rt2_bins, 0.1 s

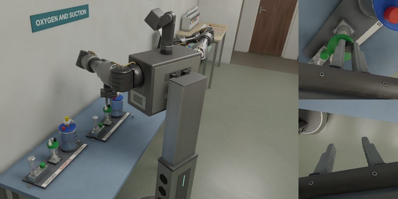R 355 -399 284, 0 0 -100, 75 -66 0, 52. L 523 28 154, 1 -1 -100, -54 -84 0, 14. Base. Camera -844 939 1052, 65 -61 -46, -67 -74 6

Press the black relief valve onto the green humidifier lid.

0 128 128 128 128 128 128 134 128 128 128 128 128 128 255 128 128 128
